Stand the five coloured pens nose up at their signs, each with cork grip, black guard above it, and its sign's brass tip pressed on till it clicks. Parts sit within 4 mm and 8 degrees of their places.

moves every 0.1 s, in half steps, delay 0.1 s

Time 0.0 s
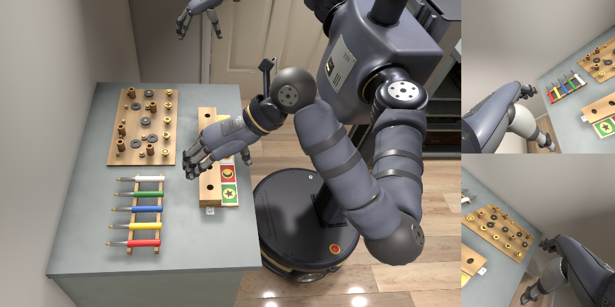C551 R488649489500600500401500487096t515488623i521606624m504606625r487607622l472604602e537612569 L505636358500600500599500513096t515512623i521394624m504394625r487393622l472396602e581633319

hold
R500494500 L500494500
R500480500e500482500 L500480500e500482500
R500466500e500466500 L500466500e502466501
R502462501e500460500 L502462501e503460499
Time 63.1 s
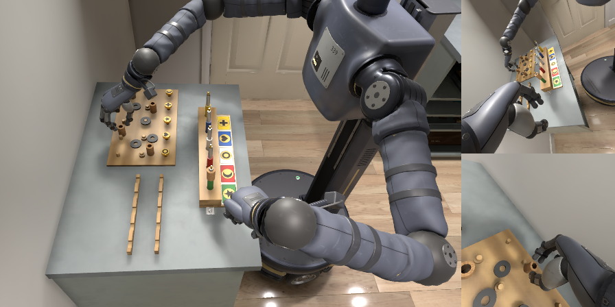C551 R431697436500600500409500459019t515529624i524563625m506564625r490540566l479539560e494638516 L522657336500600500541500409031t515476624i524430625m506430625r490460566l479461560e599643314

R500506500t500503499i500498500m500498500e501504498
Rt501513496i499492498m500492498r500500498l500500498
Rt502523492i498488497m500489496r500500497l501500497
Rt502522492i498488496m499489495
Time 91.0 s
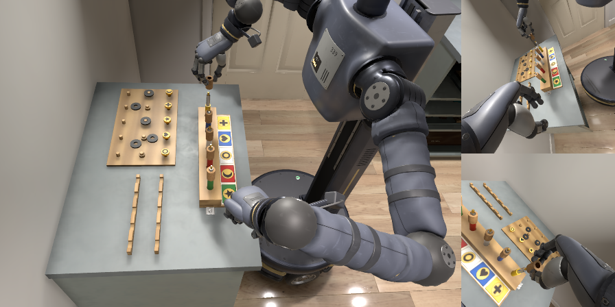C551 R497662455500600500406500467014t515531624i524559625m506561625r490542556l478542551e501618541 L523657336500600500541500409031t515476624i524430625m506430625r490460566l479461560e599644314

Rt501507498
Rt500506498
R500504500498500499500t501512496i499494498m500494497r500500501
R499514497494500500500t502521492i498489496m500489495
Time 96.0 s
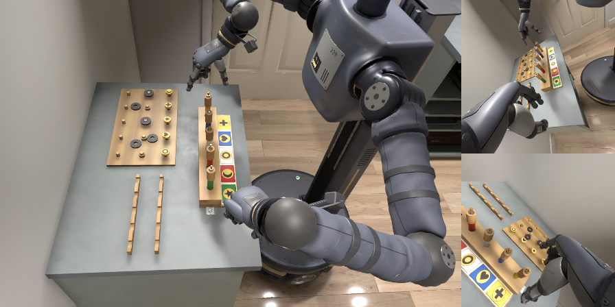C551 R494668454501600497406500467064t515493624i515600625m506544574r490540566l478539560e501621543 L523657336500600500541500409031t515476624i524430625m506430625r490460566l479461560e599644314

R429512496t500510495i500488489
R423522494500496500500t500509489i501488484
R423530494499496502500t501511484i501490488e500510500
R428538493501496503500t501510487i500497494
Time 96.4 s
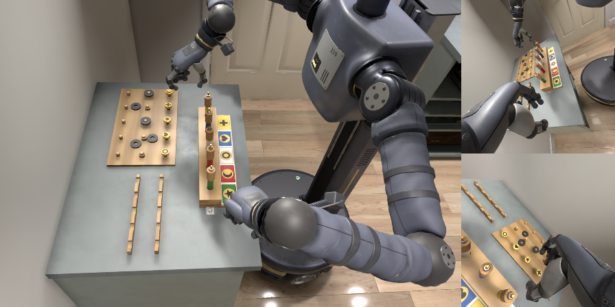C551 R478671452501600498407500464036t515510617i516578611m506544574r490540566l478539560e502623544 L522657336500600500541500409031t515476624i524430625m506430625r490460566l479461560e599644314

R432546493t500505493i500499499
R434550494502498501500t499500501i500498499
R435552496502496501500t500501500i500499500
R436552494499496502500t500501499
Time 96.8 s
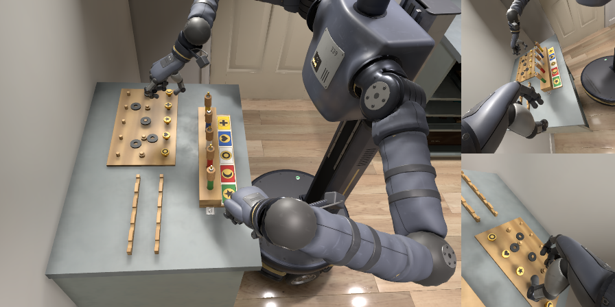C551 R463681451501600499408500462028t516516608i516575607m506544574r490540566l478539560e501627541 L522657336500600500541500409031t515476624i524430625m506430625r490460566l479461560e599643314

R438552495499498502500
R444558495499498502500e492520477
R453560494499498502500
R469550497
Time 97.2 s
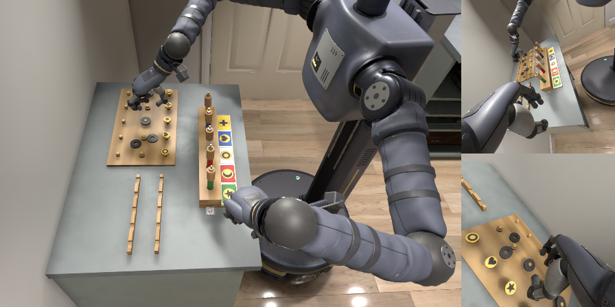C551 R449694450500600499409500459027t516518607i516576608m506544574r490540566l478539560e499632537 L522657336500600499541500409031t515476624i524430625m506430625r490460566l479461560e599644314

R487538499
R498522499
hold
hold
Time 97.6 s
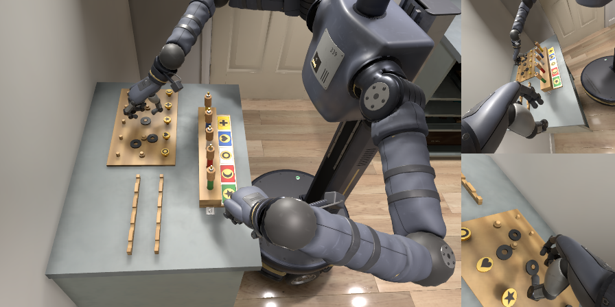C551 R447701450500600499409499459027t516518607i516576608m506544574r490540566l478539560e499637534 L522657336500600500541500409031t515476624i524430625m506430625r490460566l479461560e599644314

R499516502503500499500
R499532502
R502530501
R502518501
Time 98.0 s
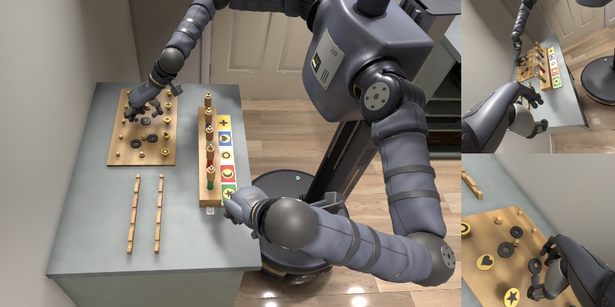C551 R447705450500600500409500459027t516518607i516576608m506544574r490540566l478539560e499638533 L522657335500600500541500409031t515476624i524430625m506430625r490460566l479461560e599644314

hold
R500502500
hold
hold
Rt501504500i501496500
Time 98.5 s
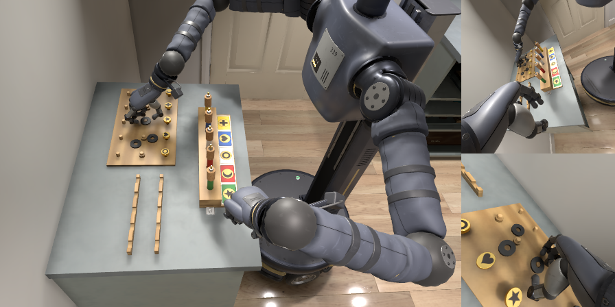C551 R446707450500600500409500459027t516518607i516576608m506544574r490540566l478539560e499640533 L522657335500600500541500409031t515476624i524430625m506430625r490460566l479461560e599644314

Rt501505500i501495500
Ri501495500
Ri500495500
Rt500501500i500495500
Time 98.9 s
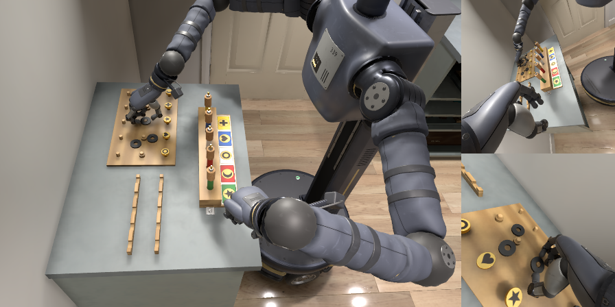C551 R447707450500600500409500459020t517522607i517571608m506544574r490540566l478539560e499640533 L522657336500600500541500409031t515476624i524430625m506430625r490460566l479461560e599644314

Rt500501500i500495500
Rt501503500i501495500
Rt501504500i500500499
R502500501t500502499i500499499
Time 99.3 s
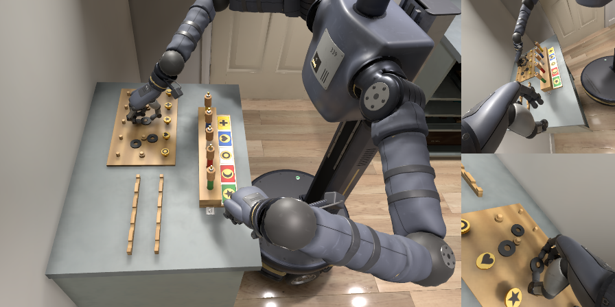C551 R446707450500600500409500459016t517524607i517567608m506544574r490540566l478539560e499640533 L522657335500600500541500409031t515476624i524430625m506430625r490460566l479461560e599644314

Ri501496499m500500499r500500499l501500499
Rt500502498i501494498m500500497r500500497l501500497
R500494500
R500486500m500500497r500500497l501500497
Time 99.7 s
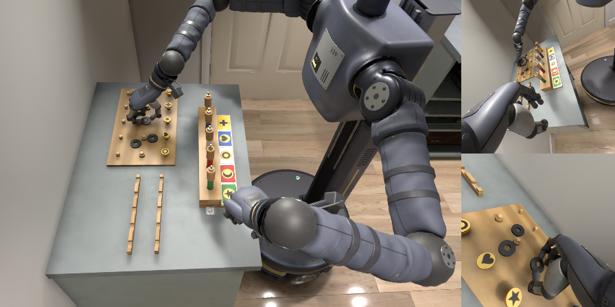C551 R447707450500600500409500459015t517525606i517567608m506544572r490540564l479539558e499639533 L522657336500600500541500409031t515476624i524430625m506430625r490460566l479461560e599644314

R500480500m500500497r500500497l501500497
R502478501m500500497
R502466501i501495498m500500497r500500497l500500498
R506452502e498470510
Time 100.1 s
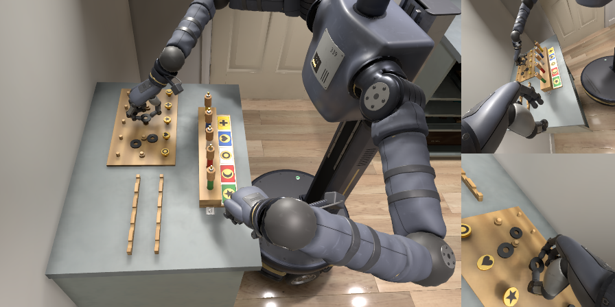C551 R447702450500600500409500459015t518525606i517567608m506544568r490540561l479539555e499638534 L522657336500600500541500409031t515476624i524430625m506430625r490460566l479461560e599644314

R526438504m500500497r500501498l500501498e502466518
R550430504e507468526
R569434505e509470527
R579444507m500501499r499501499l500501499e510470530
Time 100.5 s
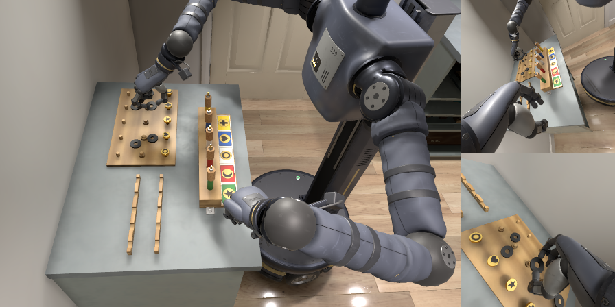C551 R454688451500600500409500459015t518525606i518567608m506544565r490541559l479540553e499631538 L522657335500600500541500409031t515476624i524430625m506430625r490460566l479461560e599644314

R583448509
R585450507
R587452504
R587460502
